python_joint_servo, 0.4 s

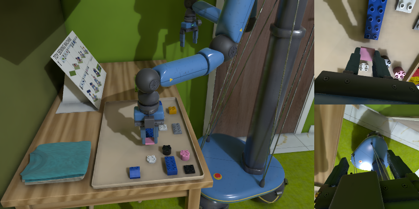R joints 12 -15 127 0 -112 27, 326 -266 158, 0 0 -100, -63 -78 0, 94. L joints 47 11 79 0 -90 60, 371 526 46, 0 0 -100, -96 -29 -1, 31. Torso joints 748. Base. Camera 194 1153 574, 20 -84 -51, -98 -22 -2
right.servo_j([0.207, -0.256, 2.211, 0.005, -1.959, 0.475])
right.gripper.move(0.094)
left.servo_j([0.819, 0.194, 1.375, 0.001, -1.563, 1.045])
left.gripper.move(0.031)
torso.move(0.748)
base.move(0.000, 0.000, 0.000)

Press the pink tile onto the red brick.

left.servo_j([0.648, 0.099, 1.580, -0.001, -1.673, 1.224])
left.gripper.move(0.001)
